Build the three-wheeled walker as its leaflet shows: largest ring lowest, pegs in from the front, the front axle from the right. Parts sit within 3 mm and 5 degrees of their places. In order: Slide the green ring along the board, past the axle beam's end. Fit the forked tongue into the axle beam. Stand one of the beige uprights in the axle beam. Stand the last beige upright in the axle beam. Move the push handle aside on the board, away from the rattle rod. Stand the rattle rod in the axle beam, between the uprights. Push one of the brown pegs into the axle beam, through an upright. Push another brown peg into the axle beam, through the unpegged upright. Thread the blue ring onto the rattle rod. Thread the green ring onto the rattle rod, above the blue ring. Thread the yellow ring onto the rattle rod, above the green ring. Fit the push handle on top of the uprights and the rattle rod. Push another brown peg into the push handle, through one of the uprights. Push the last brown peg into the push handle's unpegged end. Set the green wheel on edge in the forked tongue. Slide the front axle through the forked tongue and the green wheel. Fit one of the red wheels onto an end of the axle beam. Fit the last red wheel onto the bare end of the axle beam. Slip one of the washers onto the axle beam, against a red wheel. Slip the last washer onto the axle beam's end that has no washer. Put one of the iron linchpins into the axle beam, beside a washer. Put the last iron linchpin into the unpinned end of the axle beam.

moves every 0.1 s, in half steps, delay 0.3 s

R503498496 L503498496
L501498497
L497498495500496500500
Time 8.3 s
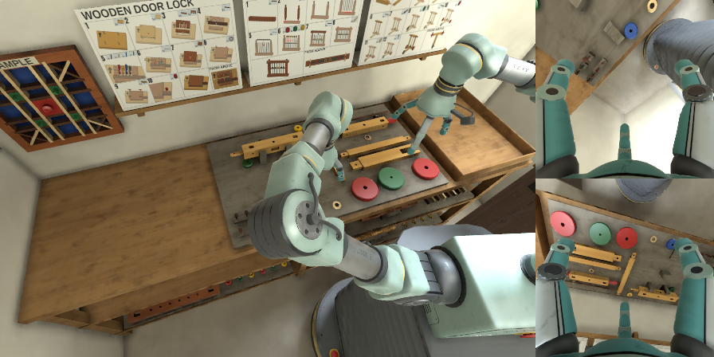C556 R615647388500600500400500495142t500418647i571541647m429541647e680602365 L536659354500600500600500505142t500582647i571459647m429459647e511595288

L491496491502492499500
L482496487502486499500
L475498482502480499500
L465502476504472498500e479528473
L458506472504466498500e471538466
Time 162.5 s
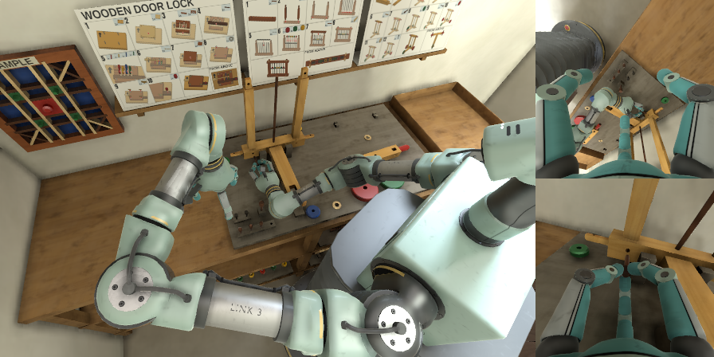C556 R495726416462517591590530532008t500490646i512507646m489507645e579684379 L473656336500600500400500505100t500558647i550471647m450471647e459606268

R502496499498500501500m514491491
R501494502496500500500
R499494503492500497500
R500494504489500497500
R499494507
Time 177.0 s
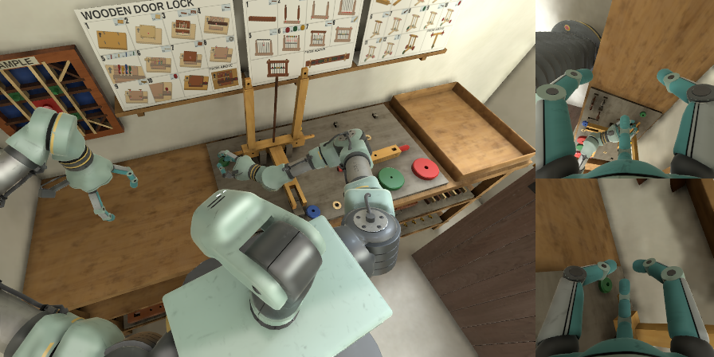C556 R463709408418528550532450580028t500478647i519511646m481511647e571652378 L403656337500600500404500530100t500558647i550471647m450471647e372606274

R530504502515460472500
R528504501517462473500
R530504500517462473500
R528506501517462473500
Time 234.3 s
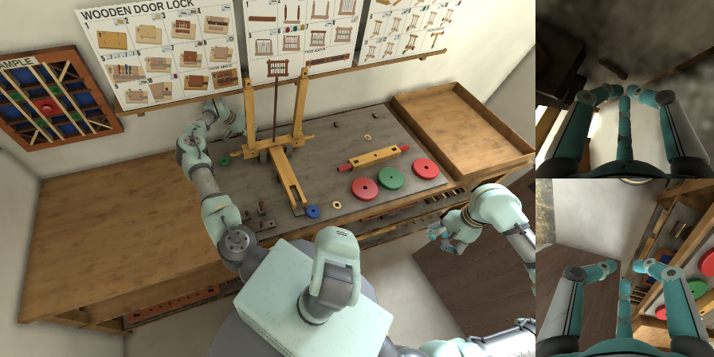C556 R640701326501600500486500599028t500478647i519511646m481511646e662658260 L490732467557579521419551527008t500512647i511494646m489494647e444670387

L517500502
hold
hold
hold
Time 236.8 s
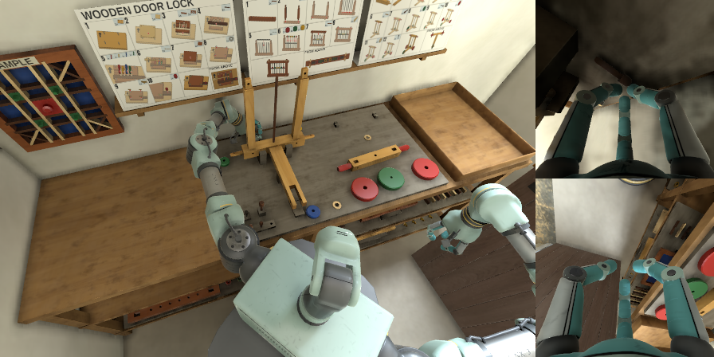C556 R640701326501600500486500599028t500478647i519511646m481511646e662658260 L495738469557580520418552523009t500513647i511494647m489493647e450673389

L486496494
L486496494
L486496494t500502501
L486496494t500502501
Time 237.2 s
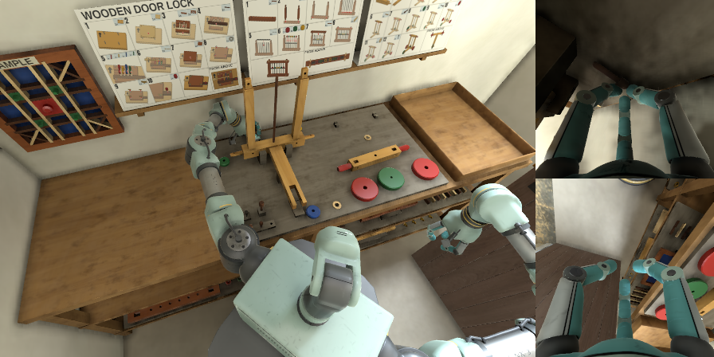C556 R640701326501600500486500599028t500478647i519511646m481511646e662658260 L493738469557580521418552523009t500512646i511494647m489493647e449673389

L485496492t500503501
L485496492
L485496492
L485498492
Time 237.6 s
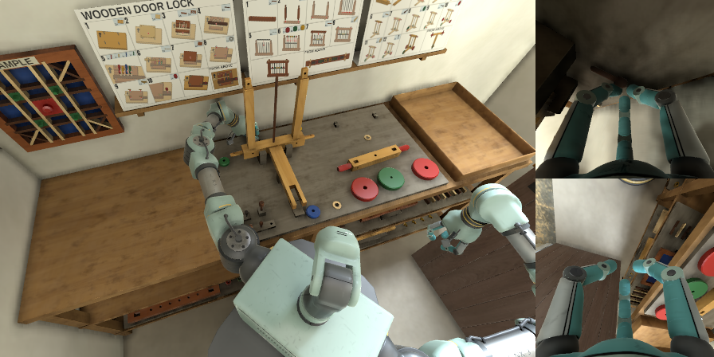C556 R640701326501600500486500599028t500478647i519511646m481511646e662658260 L490738469557580521418552523009t500512646i511494647m489493647e448673388

L486498491
L486498491
L486498491
L485496490t500503502
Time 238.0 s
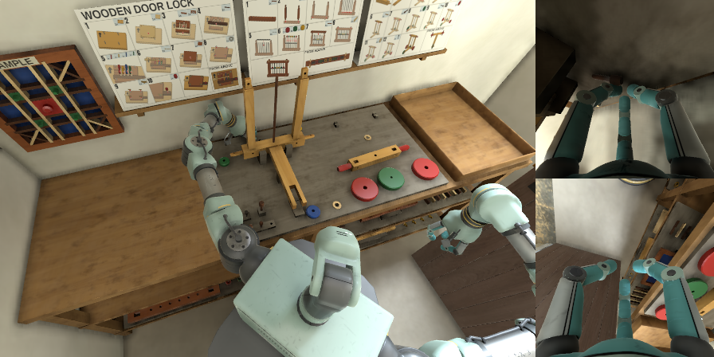C556 R640701326501600500486500599028t500478647i519511646m481511646e662658260 L488738468557580521418552523009t500512646i511494647m489493647e446673387

L485496490
L487496489
L487498489
L491498491t500504501
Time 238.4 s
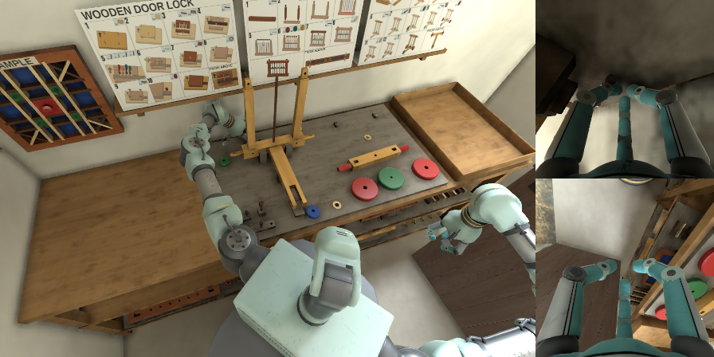C556 R640701326501600500486500599028t500478647i519511646m481511646e662658260 L486738467557580521418552523009t500512646i511494647m489493647e444673386

hold
L497498495
hold
hold
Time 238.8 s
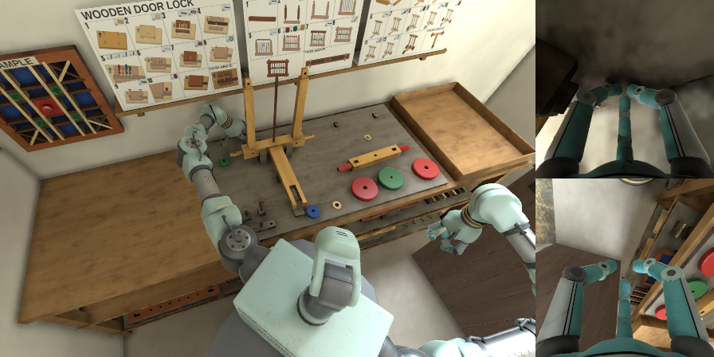C556 R640701326501600500486500599028t500478647i519511646m481511646e662658260 L484738466557580521418552523009t500513646i511494647m489493647e443673386

Lt500504502
L501496497
L501490497
L501482497t500508502i503498500m497498500
L501474497503504501500t500512502i506496500m494497500
L502472495505510502500t500511501
L506476490512518501500t500502499
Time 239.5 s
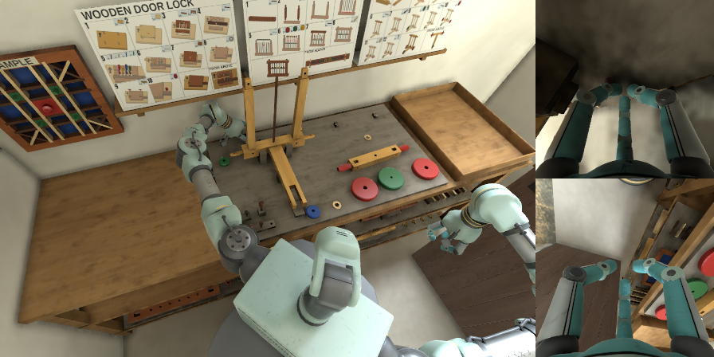C556 R640701326501600500486500599028t500478647i519511646m481511646e662658260 L484738466557580521418552523010t500514647i511494647m489493647e442672385

L506480486517528502500t500497499
L507486483522534502500t500496499
L506488481522538504500t500497499
L508490480522538504500
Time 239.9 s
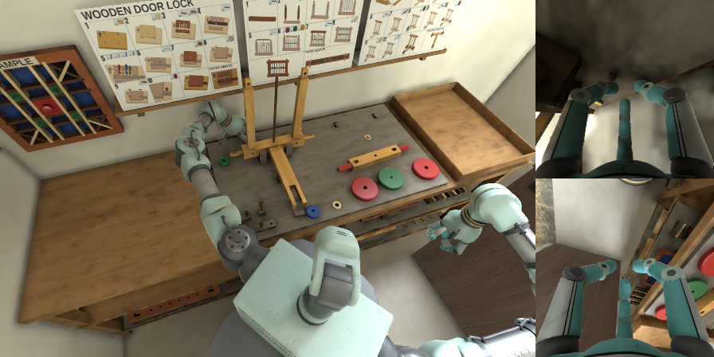C556 R640701326501600500486500599028t500478647i519511646m481511646e662658260 L484734465557579520419551529025t500524648i517490647m483491647e441671385

L508490480524538503500
L508490480524538503500
L508490480523538501500
L507490483520534503500
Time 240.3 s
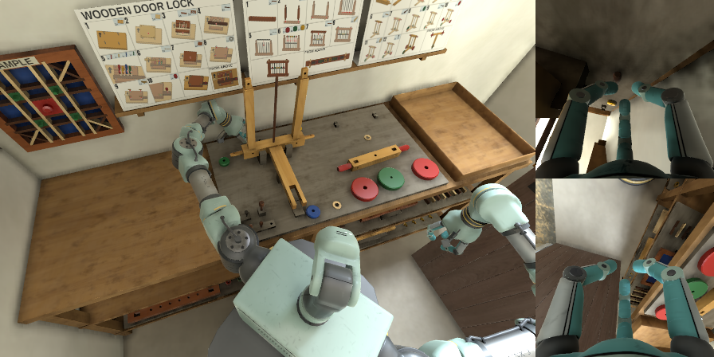C556 R640701326501600500486500599028t500478647i519511646m481511646e662658260 L485733463560578518426544551023t500520647i517490647m483490647e439671384

L506492486517530502500
L505492488513522502500
L502494490510516502500
hold
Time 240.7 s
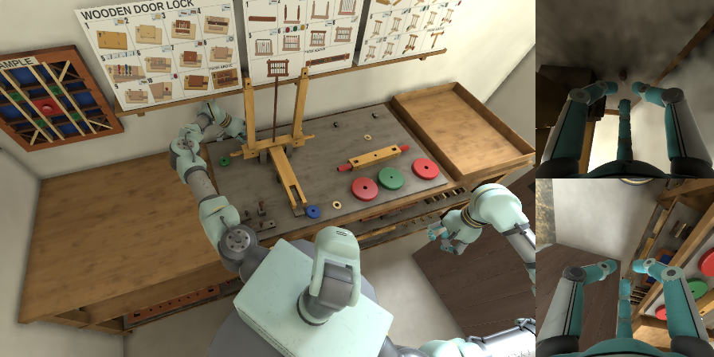C556 R640701326501600500486500599028t500478647i519511646m481511646e662658260 L486732460562577515438536570023t500520647i517490647m483490647e438671383

hold
hold
hold
L504500498500496500500
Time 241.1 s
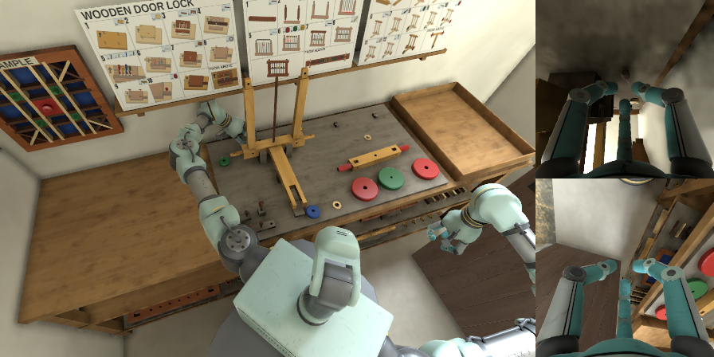C556 R640701326501600500486500599028t500478647i519511646m481511646e662658260 L486732459562577514444532577023t500520647i517490647m483490647e438671383

L505506497500490500500
L508514498499482498500
L508518498499478498500
L508520498499482498500
L509518500
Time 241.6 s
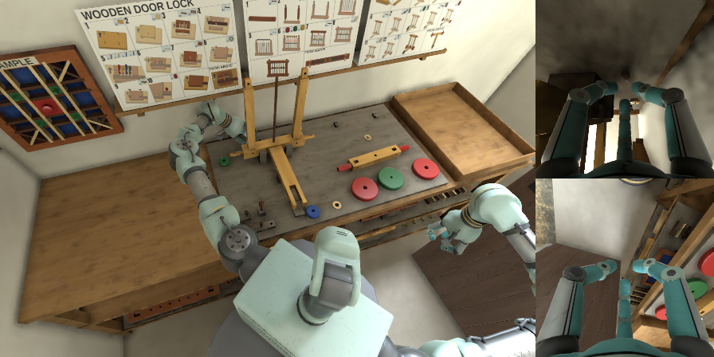C556 R640701326501600500486500599028t500478647i519511646m481511646e662658260 L487732460562577515442532575023t500520647i517490647m483490647e437671382

L506516499
L506514499
L504508498
hold
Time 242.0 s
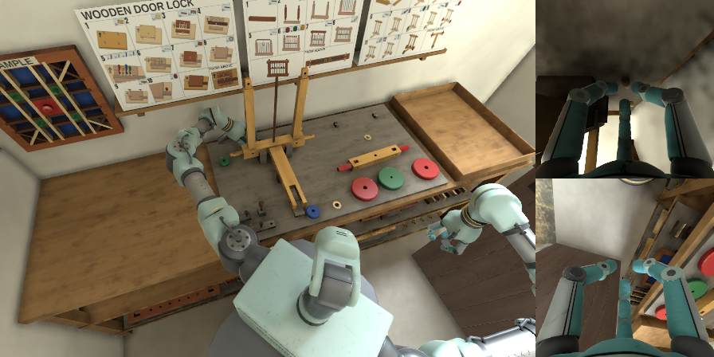C556 R640701326501600500486500599028t500478647i519511646m481511646e662658260 L488736460561576520436533570023t500520647i517490647m483490647e436673381

hold
hold
hold
Li499501499m502501499
